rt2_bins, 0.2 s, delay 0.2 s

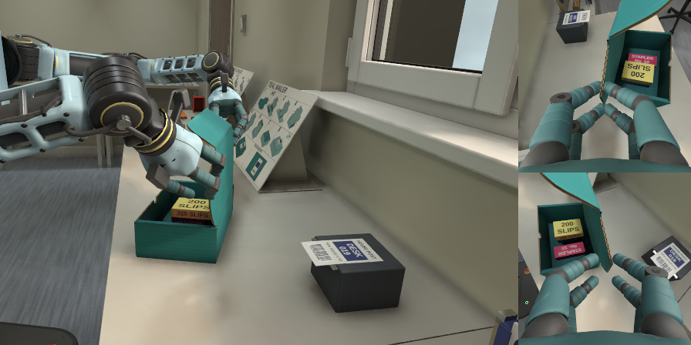R 632 -170 179, 28 68 -67, 96 -26 13, 18, tips 19 -16 131, 19 19 131, -19 19 131, -19 -17 131. L 629 170 174, 28 -68 -68, -95 -27 -13, 0, tips 18 4 130, 19 -9 130, -19 -4 130, -19 6 130. Base. Camera 760 -758 397, -6 95 -31, 99 8 6

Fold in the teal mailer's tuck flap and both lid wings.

0 128 128 128 128 128 128 244 128 131 128 128 126 128 128 126 128 128 130 128 128 128 128 128 128 128 255 128 128 128 128 128 128 128 128 128 128 128 128 128 128 128
